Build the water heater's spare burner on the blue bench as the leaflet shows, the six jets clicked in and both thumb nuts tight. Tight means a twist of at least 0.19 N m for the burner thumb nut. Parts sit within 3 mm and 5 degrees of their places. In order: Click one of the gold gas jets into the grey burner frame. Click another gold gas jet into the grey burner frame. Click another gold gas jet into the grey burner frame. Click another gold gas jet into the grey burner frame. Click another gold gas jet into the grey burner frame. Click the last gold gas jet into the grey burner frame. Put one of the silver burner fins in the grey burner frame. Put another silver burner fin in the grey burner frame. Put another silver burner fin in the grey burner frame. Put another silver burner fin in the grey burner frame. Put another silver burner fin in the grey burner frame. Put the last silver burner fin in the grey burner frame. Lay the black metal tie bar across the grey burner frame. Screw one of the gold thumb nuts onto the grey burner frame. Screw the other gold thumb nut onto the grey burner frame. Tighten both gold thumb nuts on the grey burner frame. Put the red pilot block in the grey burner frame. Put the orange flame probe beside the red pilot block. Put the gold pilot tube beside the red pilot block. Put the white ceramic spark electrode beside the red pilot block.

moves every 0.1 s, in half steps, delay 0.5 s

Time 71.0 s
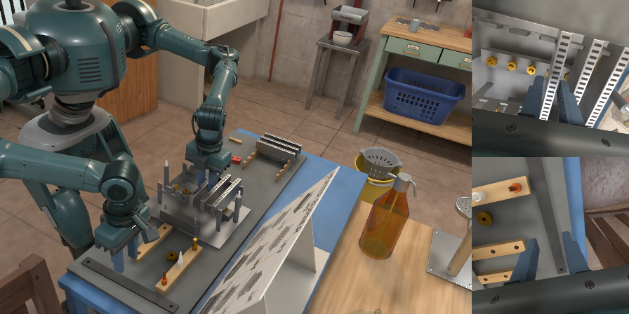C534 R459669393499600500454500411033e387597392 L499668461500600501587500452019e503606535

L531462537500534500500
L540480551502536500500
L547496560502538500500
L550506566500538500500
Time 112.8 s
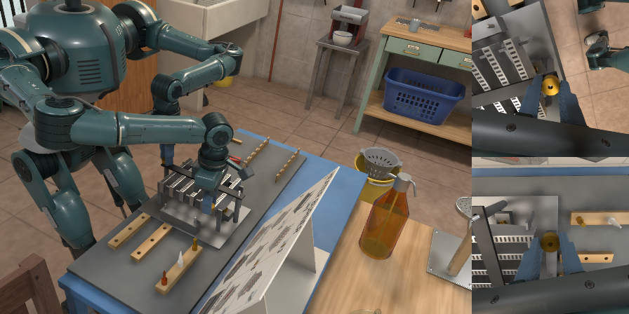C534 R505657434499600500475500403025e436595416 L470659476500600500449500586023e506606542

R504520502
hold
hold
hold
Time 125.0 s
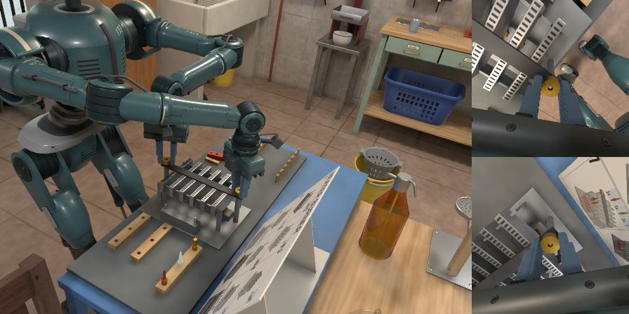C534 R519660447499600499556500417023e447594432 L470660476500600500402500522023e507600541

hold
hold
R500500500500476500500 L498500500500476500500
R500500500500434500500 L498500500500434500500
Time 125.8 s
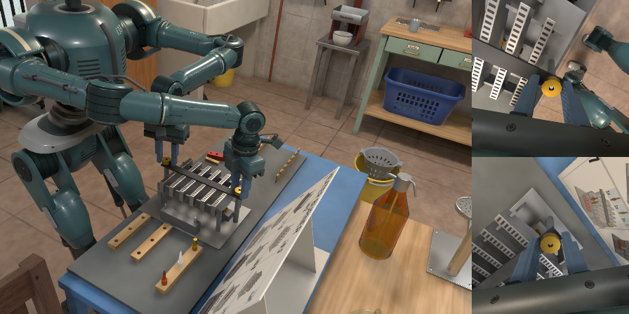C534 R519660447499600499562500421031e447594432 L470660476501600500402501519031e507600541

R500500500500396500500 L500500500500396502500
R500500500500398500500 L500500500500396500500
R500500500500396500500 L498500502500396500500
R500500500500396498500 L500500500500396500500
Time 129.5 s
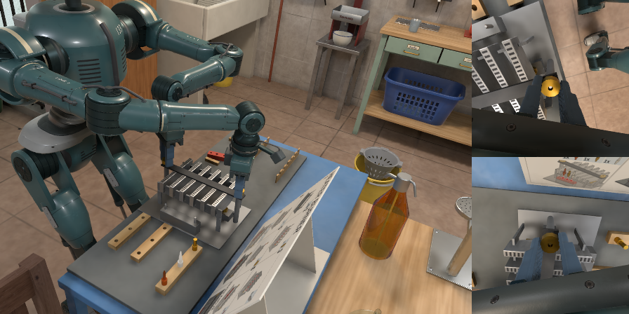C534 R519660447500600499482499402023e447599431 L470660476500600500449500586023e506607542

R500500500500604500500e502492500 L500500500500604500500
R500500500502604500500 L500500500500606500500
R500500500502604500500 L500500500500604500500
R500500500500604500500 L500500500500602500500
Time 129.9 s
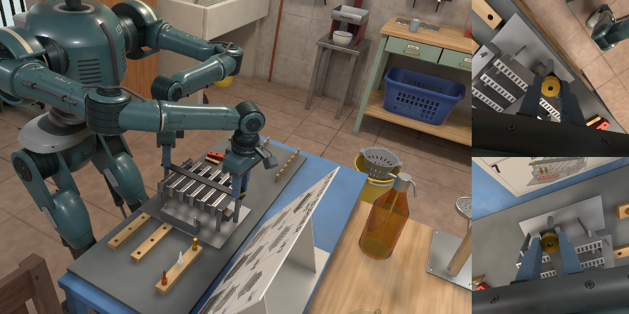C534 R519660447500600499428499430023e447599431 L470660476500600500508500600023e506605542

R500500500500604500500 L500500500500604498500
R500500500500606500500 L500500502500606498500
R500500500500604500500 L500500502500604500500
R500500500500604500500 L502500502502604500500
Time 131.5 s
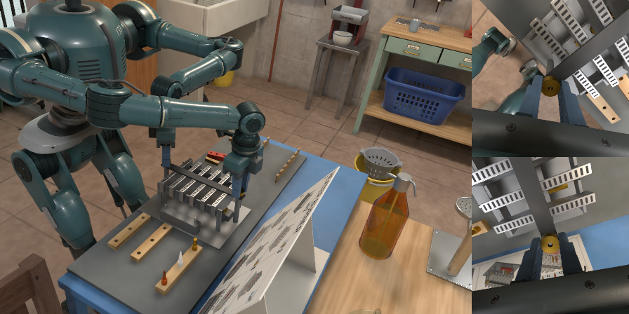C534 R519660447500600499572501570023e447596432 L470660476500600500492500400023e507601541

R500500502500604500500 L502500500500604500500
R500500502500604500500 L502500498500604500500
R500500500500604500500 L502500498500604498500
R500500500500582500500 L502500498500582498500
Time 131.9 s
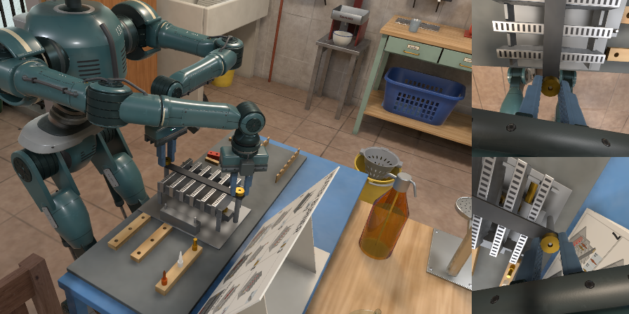C534 R519660446499600499600501499023e447595432 L470660476500600500424500435023e507601541

R500500500500538500500 L502500498500538498500
hold
hold
R500500500500500500510 L502500498500500498510
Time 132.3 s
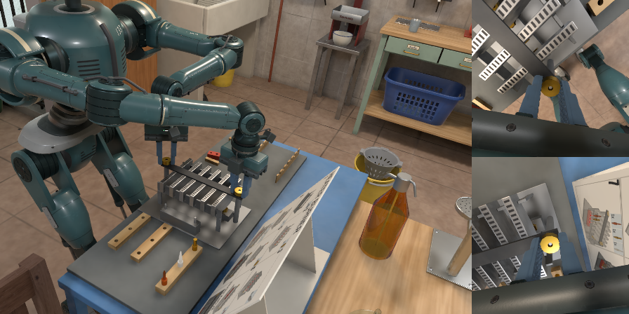C534 R519660447499600499569500428023e447594432 L470661476500600500400500509023e507600542

R500500500500500500508 L502500498500500498508
L500500500
R500500500
R500500500500494500500 L498500500500492500500
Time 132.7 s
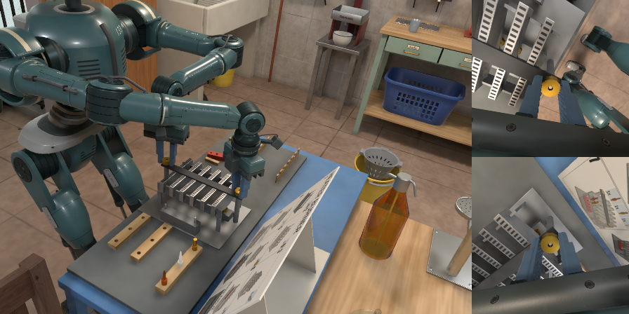C534 R519660447499600499556500417023e447594432 L470661476500600500403500525023e507600542

R500500500500456500500 L500500500500456500500
R500500500500418500500 L500500500500418500500
R500500500500400500500 L500500500500400500500e500498500
R500502500500396500500 L500500500500396500500
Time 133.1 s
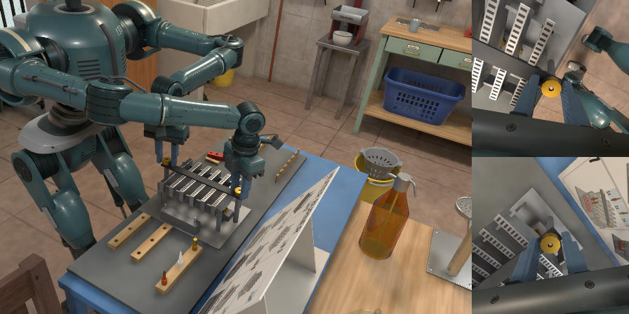C534 R519660447499600499556500417031e447594432 L470660476501600500403501525031e507600541

R500502500500396500500 L500502500498396500500
R500500500500396500500 L500502500498396500500
R500498500500396500500 L500500500500396502500
R500500500500396500500 L500500500500396502500
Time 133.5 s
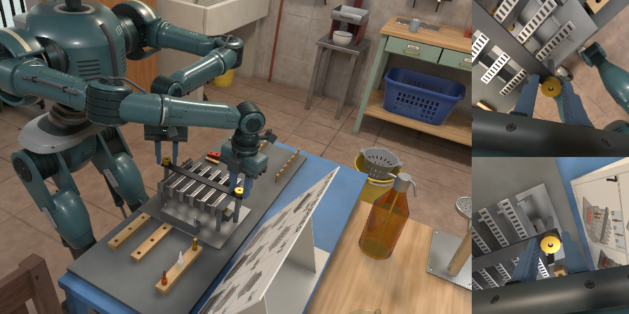C534 R519660447499600500590500456031e447595432 L470660476501600500403501474031e507600541

R500500498500396498500 L498500500500396500500
R500500500500396498500 L500498500500396500500
R500500500500396500500 L500498500498396500500e500498500
R500502500498394500500 L500500500498394500500
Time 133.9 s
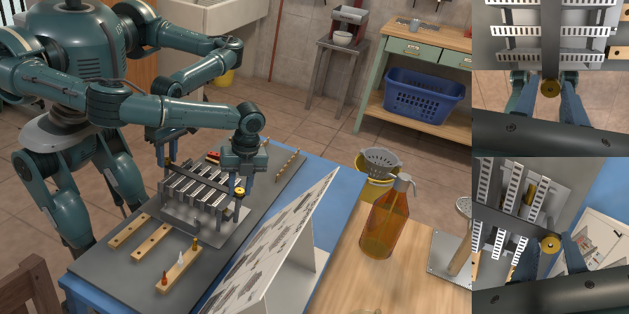C534 R519660447499600500595501532031e447595432 L470661476500600500450500414031e507601541

R500500500498396500500 L500500500500396500500
R500498500500396500500 L500500500500396500500
R500500500500396500500 L500500500500396500500
R500502500500398500500 L500500500500396500500
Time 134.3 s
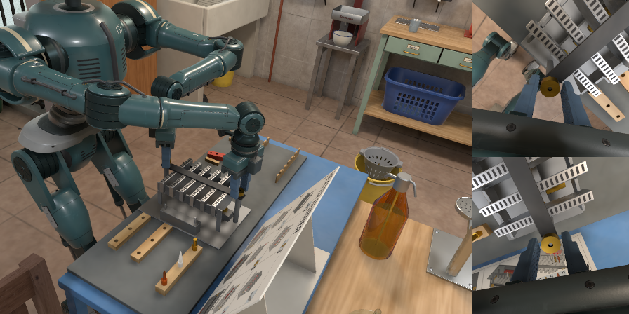C534 R519660447500600500544500590031e447596431 L470660476500600500526500403031e507601541

R500500500500396500500 L500500500500396500500
R500500500500396500500 L500500500500396500500
R500500500500396500500 L500500500500396500500
R500500500500396500500 L500500500500396500500
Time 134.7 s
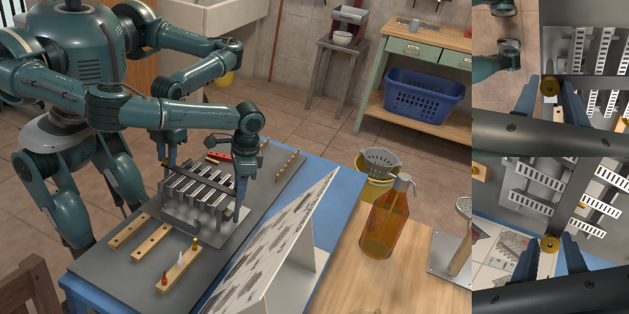C534 R519660447500600499468500595031e447597431 L470660476500600500586500450031e507602541

R500500500500396500500 L500500500498396500500
R500500500500394500500 L500500500498396500500
R500500500500396500500 L500500500500396500500
R500500500500396500500 L500502500502394500500
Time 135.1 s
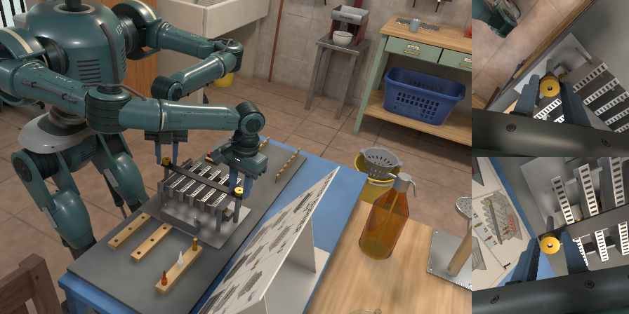C534 R519660447500600500410500544031e447598431 L470660476500600501597500526031e506603541

R500500500498396500500 L500502500500396500500
R500500500498396500500 L500500500500398500500
R500500500500396500500 L500498500500398500500e500500500
R500500500500404500500 L500500500500404500500
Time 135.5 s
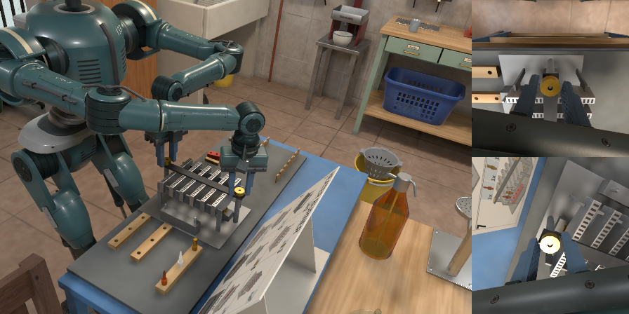C534 R519660447499600500405499468031e447599431 L470660476500600500550500586031e507605542

R500500500500442500500 L500500500500440500500
R500500500500478500500 L500500500500478500500
hold
R500500500500500500469 L500500500500500500469
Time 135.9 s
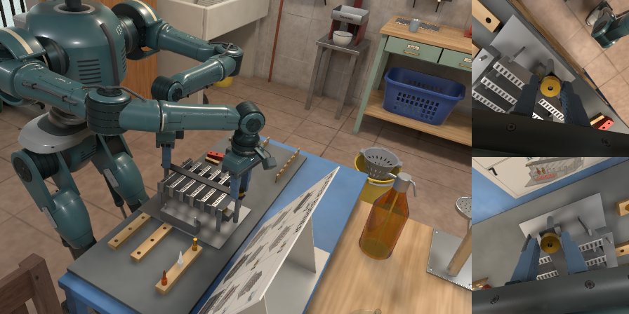C534 R519660447499600499456499410031e447599431 L470661476500600500474500597031e506606542

hold
hold
hold
R500500500500508500500 L500500500500508500500
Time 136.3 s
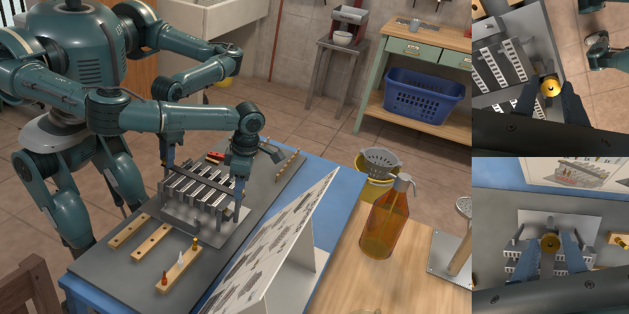C534 R519660447500600499482499402031e447599431 L470661476500600500449500586031e506606542

R500500500500544500500 L500500500500544500500
R500500500500584500500 L500500500500582500500
R500500500500602500500 L500500500500600500500
R500500500500604500500 L500500500500604500500
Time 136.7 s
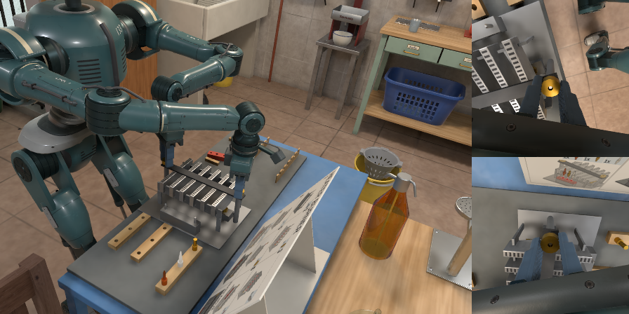C534 R519660447500600499482499402023e447599431 L470661476500600500449500586023e506607542

R500500500500604500500e502492500 L500500500500604500500
R500500500502604500500 L500500500500606500500
R500500500502602500500 L500500500500604500500
R500500498500604500500 L500500500500604500500
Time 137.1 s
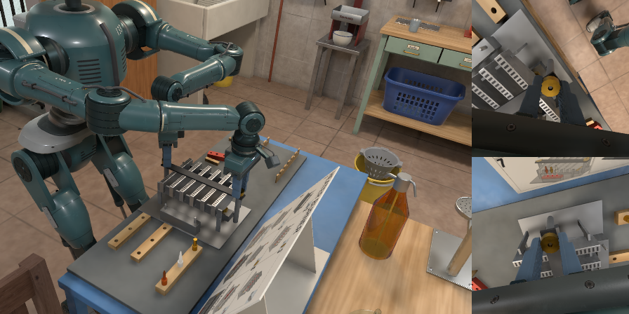C534 R519660447499600499435499424023e447599431 L470661476500600500498500600023e506606542

R500500498500604500500 L500500500500604500500
R500500498500606500500 L500500502500604498500
R500500500500604500500 L500500502500602498500
R500500500500604500500 L500500502502604500500
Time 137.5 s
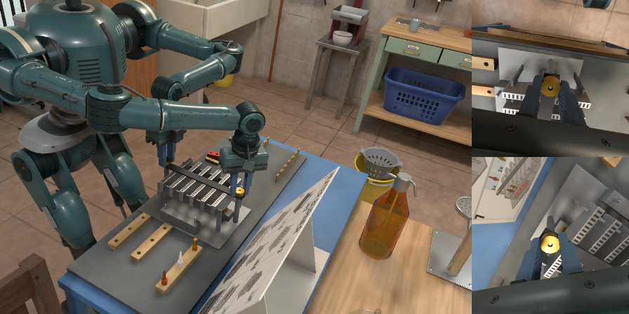C534 R519660447499600500400499492023e447598432 L470661476500600500570500571023e506604542

R500500500500604500500 L502500502502606500500
R498500500500604500500 L502500502502606498500
R498500500500604500500 L502500502500604498500
R498500500500604500500 L502500502500604498500
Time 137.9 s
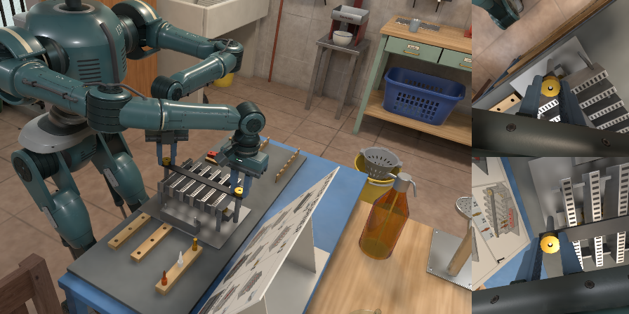C534 R519660447499600499424500565023e447598432 L470661476500600500600500502023e507603542

R498500500500606500500e498490500 L502500500500604498500
R498500500500604500500 L502500500500604498500
R498500500500604500500 L502500500500604498500
R498500500500604500500 L502500500500604498500
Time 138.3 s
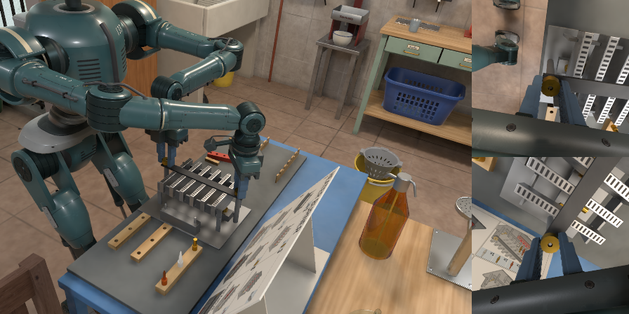C534 R519660447499600499491501600023e447597432 L470661476500600500572500431023e507602541

R498500500502604500500 L502500500500604498500
R500500502502604500500 L502500500500604498500
R500500502500604500500 L502500500500604498500
R500500502500604500500 L502500500500604498500
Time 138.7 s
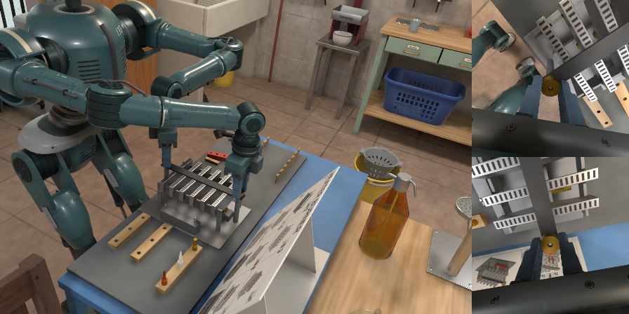C534 R519660447499600499565501576023e447596432 L470661476500600500501500400023e507602541

R500500502500604500500 L502500500500604498500
R500500502500602500500 L502500498500604498500
R500500502500604500500 L502500498500604498500
R500500502500598500500 L502500498500596498500
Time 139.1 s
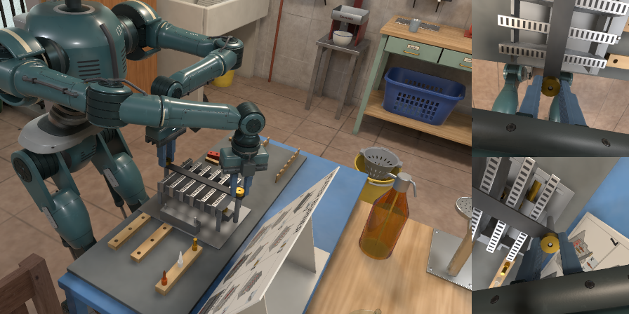C534 R519660446499600499600501508023e447595432 L470661476500600500430500428023e507601542

R500500502500560500500 L502500498500560498500
R500500500500520500500 L502500498500522498500
hold
hold
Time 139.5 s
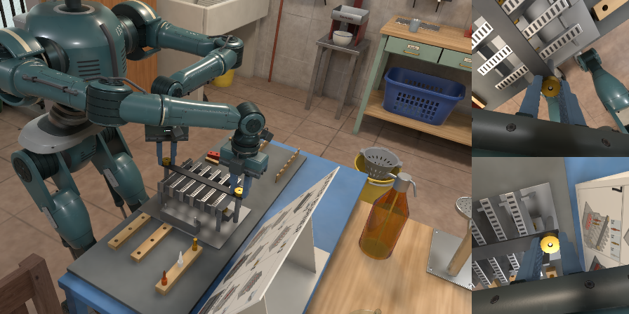C534 R519660446499600499576500436023e447594432 L470661476500600500400500498023e507600542

R500500500500500500510 L502500498500498498510
R500500500500500500508 L502500498500498498508
hold
R500500500
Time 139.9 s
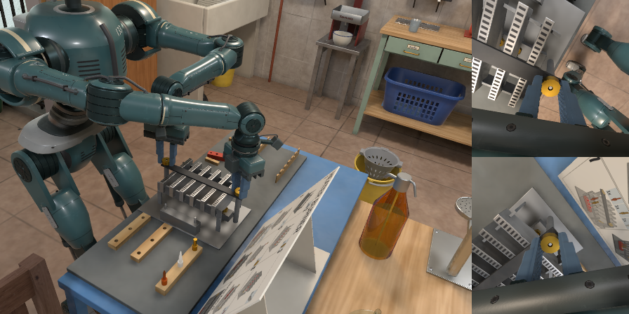C534 R519660447499600499556500417023e447594432 L470661476500600500403500526023e507600542

R500500500500492500500 L498500500500492500500
R500500500500456500500 L498500500500456500500
R500500500500418500500 L500500500500418500500
R500500500500400500500 L500500500500400500500e502496504
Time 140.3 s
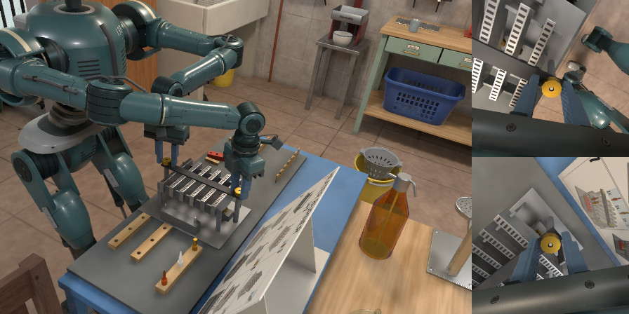C534 R519660447499600499556500417031e447594432 L470661476500600500403500525031e507600541

R500502500500396500500 L500500500500396500500
R500502500500396500500 L500500500500396500500
R500500500500396500500 L500500500498396500500
R500498500500396500500 L500500502498396500500
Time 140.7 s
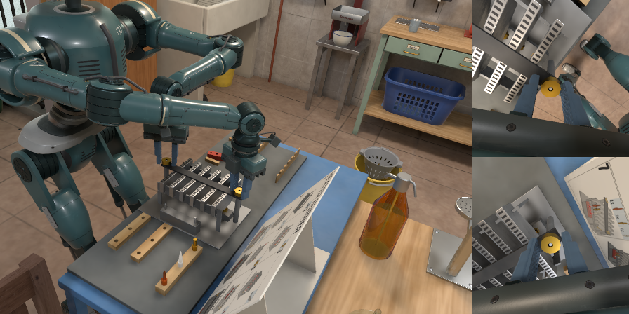C534 R519660447499600499579500439031e447595432 L470661476501600500400501493031e507600541

R500500500500396500500 L500500500500396500500
R500500500500396498500 L500500500500396500500
R500500498500396498500 L500500500498396500500
R500500500500396500500 L500500500498396500500
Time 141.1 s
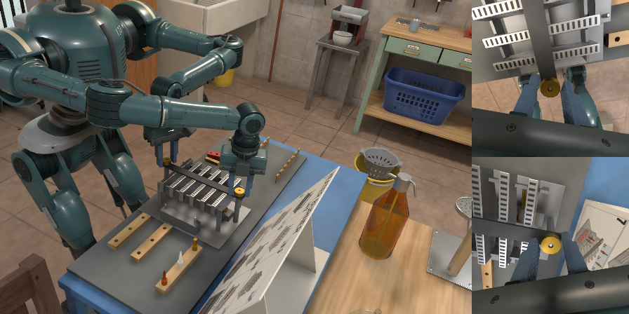C534 R519660447499600500599501513031e447596432 L470661476501600500434501425031e507600541

R500500500498396500500 L500500500500396502500
R500500500498396500500 L500500500500396502500
R500500500500396500500 L500500500500396500500
R500500500500396500500 L500500500500396498500
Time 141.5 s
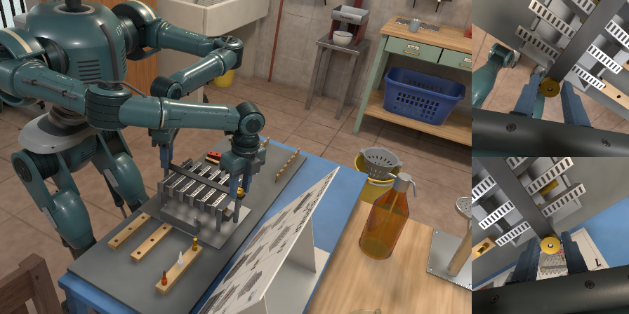C534 R519660447500600500561500579031e447596431 L470661476501600500506500400031e507601541

R500500500500396500500 L500500500500398500500
R500500500500396500500 L498500500498396500500
R502500500500396500500 L500500500500394500500
R500500500500396500500 L500500500500396500500
